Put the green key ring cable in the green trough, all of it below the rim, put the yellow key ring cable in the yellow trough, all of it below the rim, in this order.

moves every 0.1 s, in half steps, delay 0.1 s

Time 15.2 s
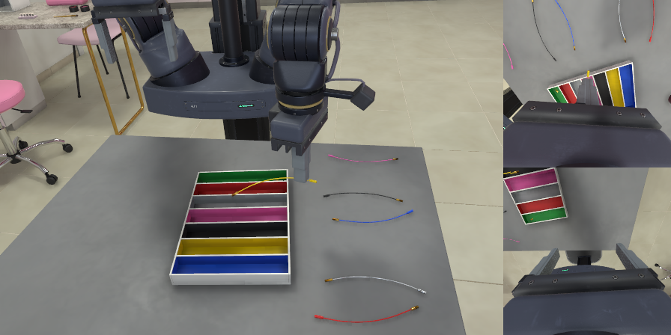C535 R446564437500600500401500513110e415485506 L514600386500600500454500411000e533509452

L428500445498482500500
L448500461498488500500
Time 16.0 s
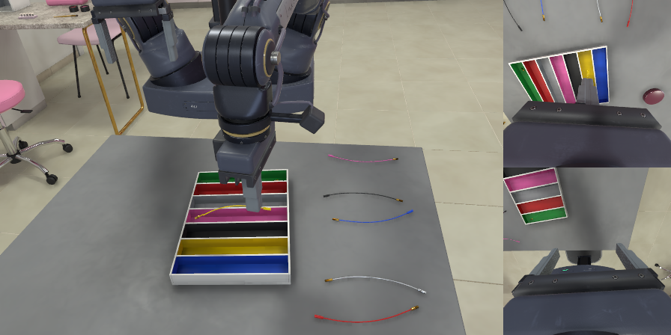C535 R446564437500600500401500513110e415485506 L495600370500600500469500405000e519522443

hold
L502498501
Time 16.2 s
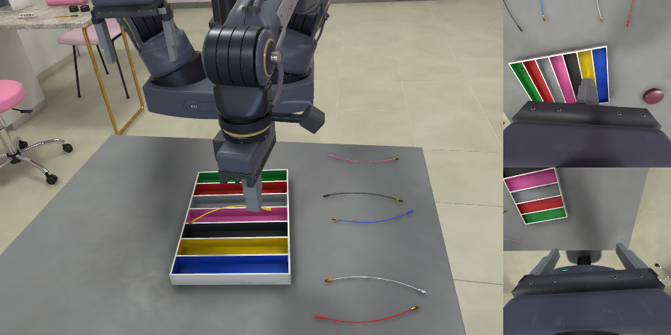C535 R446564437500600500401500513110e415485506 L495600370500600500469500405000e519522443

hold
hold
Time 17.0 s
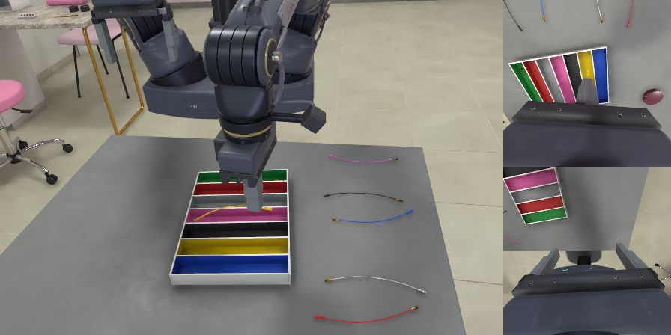C535 R446564437500600500401500513110e415485506 L495600370500600500470500405000e519522443

L499504502500470500500
L500516502500474500500e501510494
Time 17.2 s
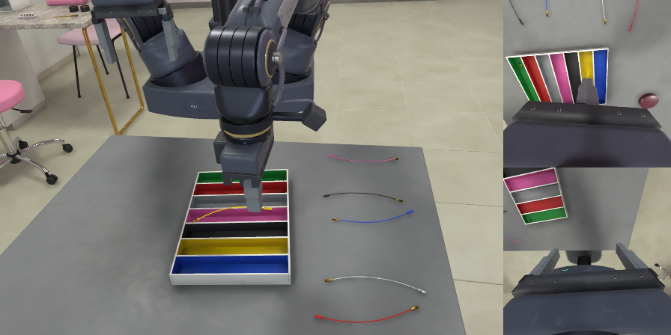C535 R446564437500600500401500513110e415485506 L495600370500600500480500402000e519522443

L500528502500482500500e502514491
L503544503500490500500e500518490
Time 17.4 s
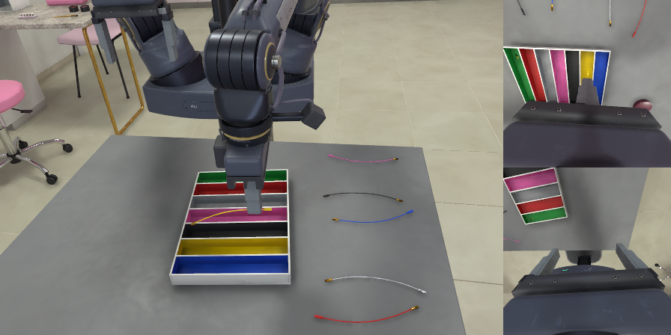C535 R446564437500600500401500513110e415485506 L495602370500600500491500400000e519523442

L505556503e499522488
L507562503e501526485
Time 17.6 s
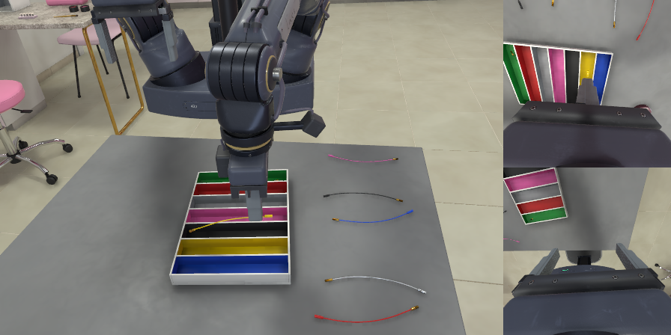C535 R446564437500600500401500513110e415485506 L495605370500600500495500400000e519524441

L506560501e501528485
L505552503e499526488
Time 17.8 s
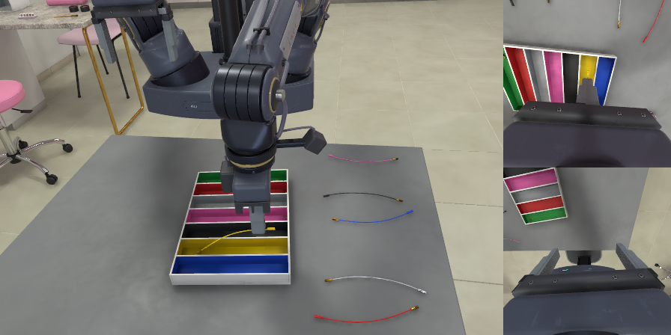C535 R446564437500600500401500513110e415485506 L496613370500600501495501400000e519527440

L502542501e498522492
L500532502e498520492
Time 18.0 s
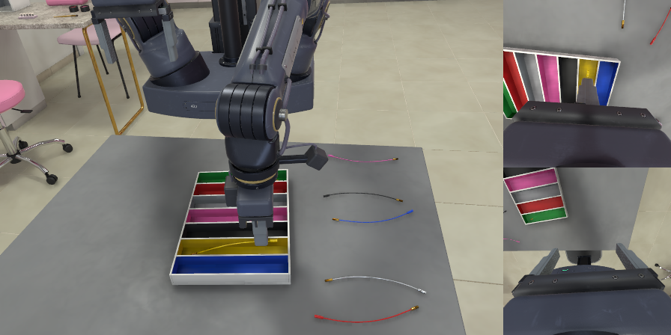C535 R446564437500600500401500513110e415485506 L496619370500600501495501400000e519530439

L500524502500500498510e499516494
hold
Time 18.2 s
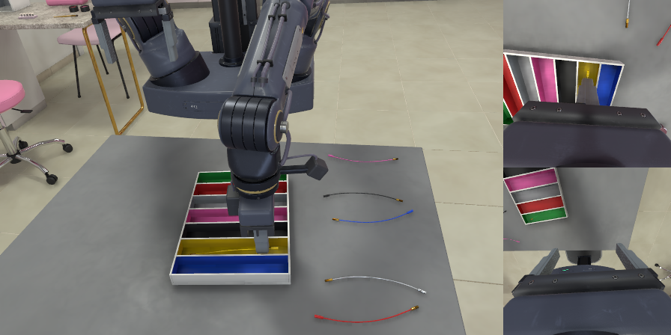C535 R446564437500600500401500513110e415485506 L497623370500600501495501400000e519531438

L500504502
R500500502 L500498502
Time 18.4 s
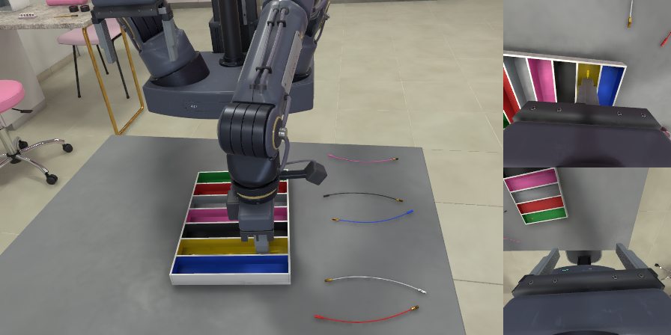C535 R446564437500600500401500513110e415485506 L496625370501600501495501400005e519532437

hold
hold
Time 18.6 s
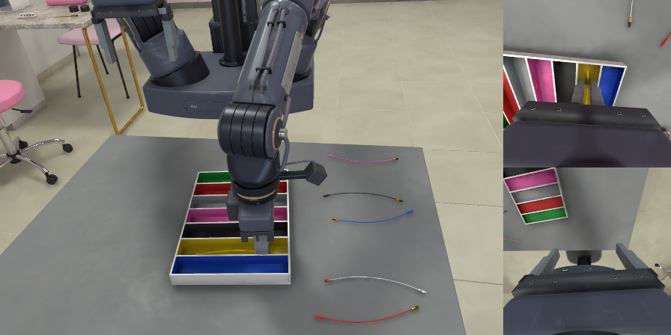C535 R446564437500600500401500513110e415485506 L496625370501600501495501400010e519533437

hold
hold
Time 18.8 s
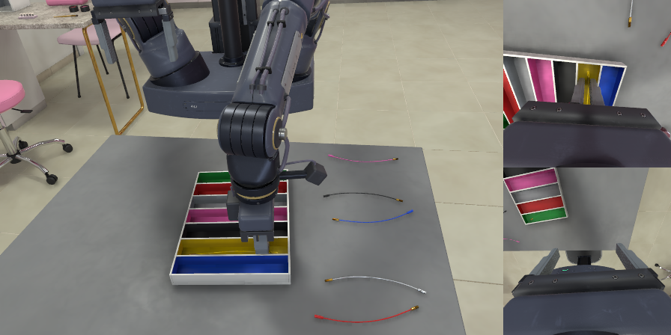C535 R446564437500600500401500513110e415485506 L496625370501600500495501400010e519532437

L500496502
L500482502
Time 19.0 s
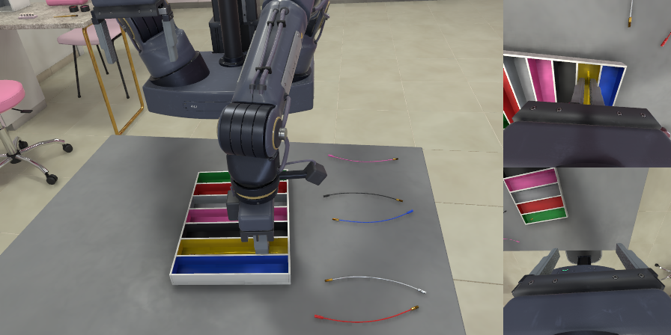C535 R446564437500600500401500513110e415485506 L496625370501600500495501400010e519532437

L500464502
L500448502
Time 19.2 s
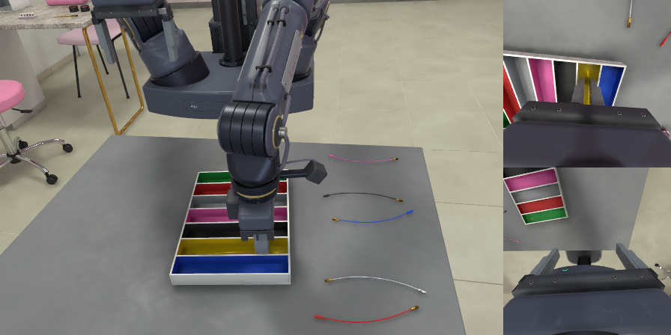C535 R446564437500600500401500513110e415485506 L497624370501600501495501400010e519532438

L499440502500500500540
L493426506500500500540
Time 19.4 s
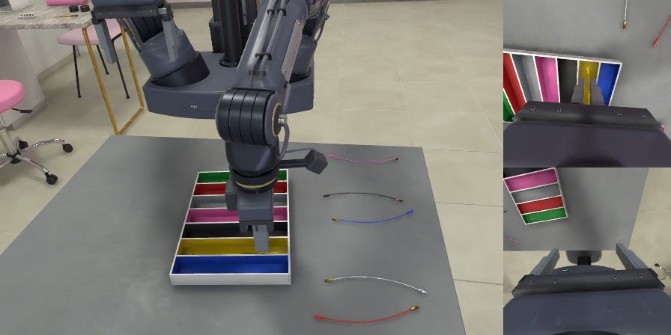C535 R446564437500600500401500513110e415485506 L497618370501600500495500400010e519529439

L489416513500500500540
L484416520500500500540
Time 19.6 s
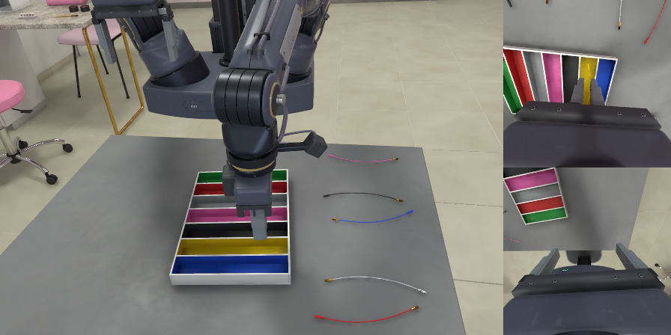C535 R446564437500600500401500513110e415485506 L496611370501600500495500400018e519526441

L481424523500500500540
L482442521500500500540
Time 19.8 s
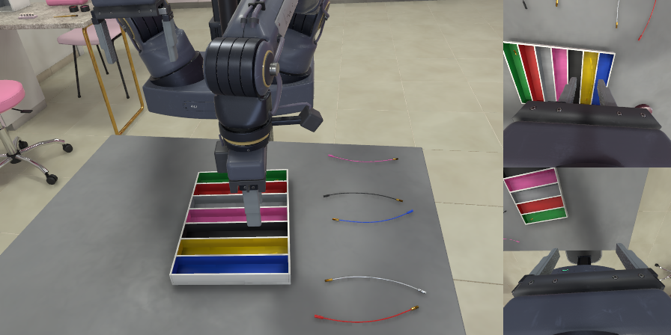C535 R446564437500600500401500513110e415485506 L494602372500600500495500400047e519521444

L487460515500500500540
L494480510500500500534
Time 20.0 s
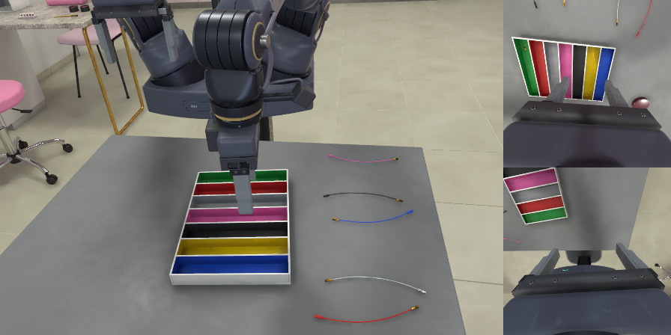C535 R446564437500600500401500513110e415485506 L492595374500600500495500400076e518517446

L497492505
hold
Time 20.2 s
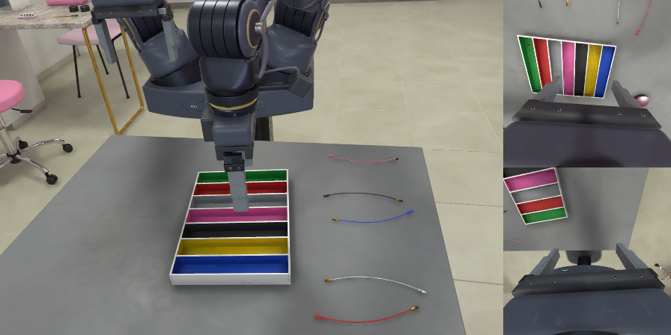C535 R446564437500600500401500513110e415485506 L491593375500600500495500400105e518516447

hold
hold
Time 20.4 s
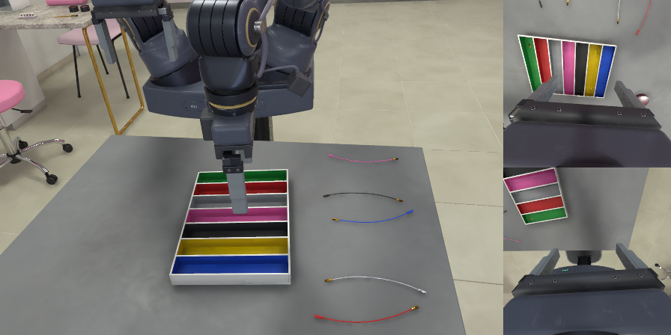C535 R446564437500600500401500513110e415485506 L491593375500600500495500400110e518516447

hold
hold
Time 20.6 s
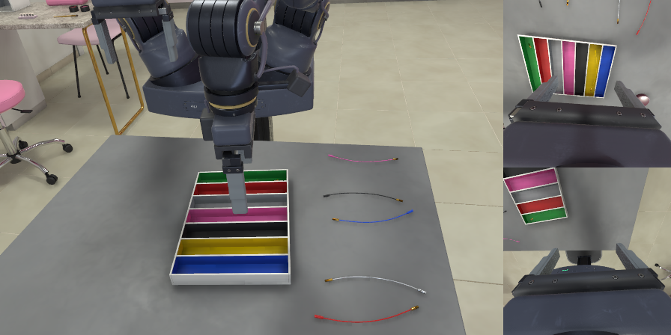C535 R446564437500600500401500513110e415485506 L491593375500600500495500400110e518516447

hold
hold
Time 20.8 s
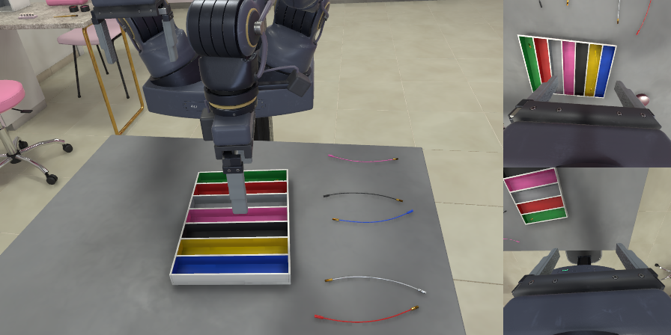C535 R446564437500600500401500513110e415485506 L491593375500600500495500400110e518516447

hold
hold
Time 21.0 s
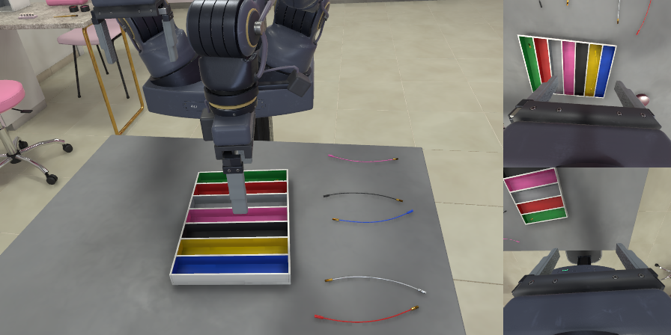C535 R446564437500600500401500513110e415485506 L491593375500600500495500400110e518516447

hold
hold
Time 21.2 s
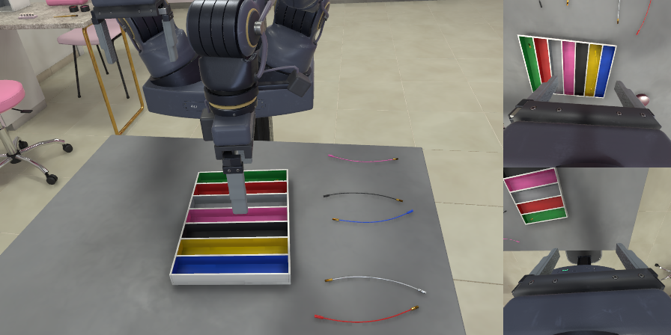C535 R446564437500600500401500513110e415485506 L491593375500600500495500400110e518516447

hold
hold
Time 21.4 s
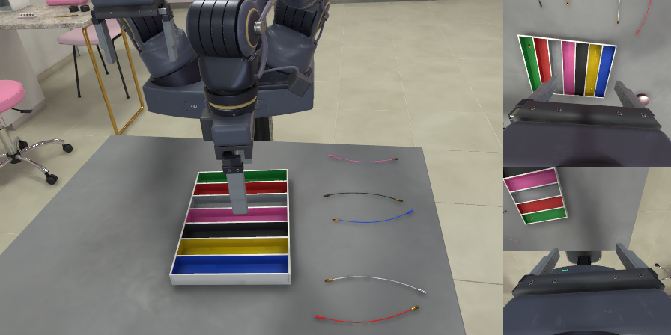C535 R446564437500600500401500513110e415485506 L491593375500600500495500400110e518516447

hold
hold
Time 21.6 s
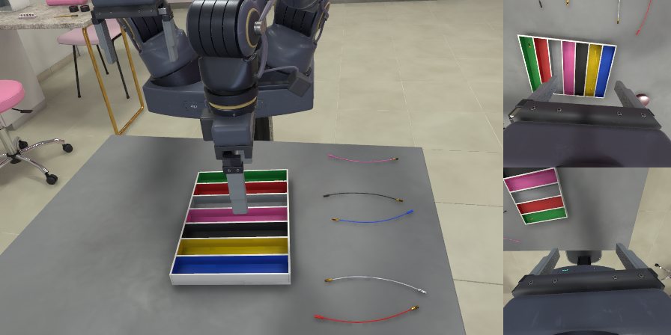C535 R446564437500600500401500513110e415485506 L491593375500600500495500400110e518516447

done
